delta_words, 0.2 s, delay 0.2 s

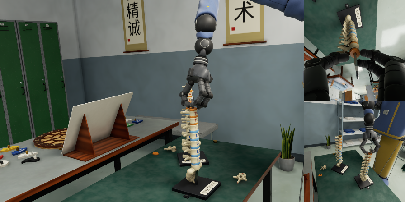R 146 240 1108, -28 91 -30, 56 -10 -82, 23, tips 0 -24 159, 15 24 160, -15 18 159. Base. Camera 596, -1 18 98, 100 7 0

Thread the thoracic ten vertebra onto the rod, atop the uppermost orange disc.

R right 9 up 38 away 10 cw 1 open 18t500492500i500508500m500513501 B500500500
